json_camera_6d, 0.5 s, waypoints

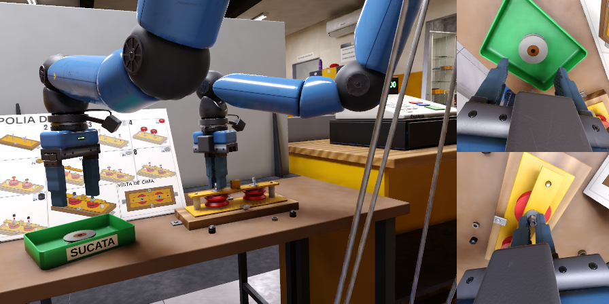R -26 72 795, 6 99 11, -84 -1 55, 12. L -289 81 639, 5 99 11, 37 -12 92, 70. Base. Camera 245, -5 -99 -12
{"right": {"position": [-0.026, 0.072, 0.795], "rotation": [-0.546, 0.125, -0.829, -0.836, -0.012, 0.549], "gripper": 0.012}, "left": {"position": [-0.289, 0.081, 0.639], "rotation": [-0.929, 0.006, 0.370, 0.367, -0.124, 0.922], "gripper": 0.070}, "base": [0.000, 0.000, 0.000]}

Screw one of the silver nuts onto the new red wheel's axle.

{"right": {"position": [-0.030, 0.072, 0.795], "rotation": [-0.986, 0.028, 0.167, 0.162, -0.122, 0.979], "gripper": 0.000}, "left": {"position": [-0.290, 0.082, 0.639], "rotation": [-0.923, 0.006, 0.384, 0.380, -0.130, 0.916], "gripper": 0.070}, "base": [0.000, 0.000, 0.001]}
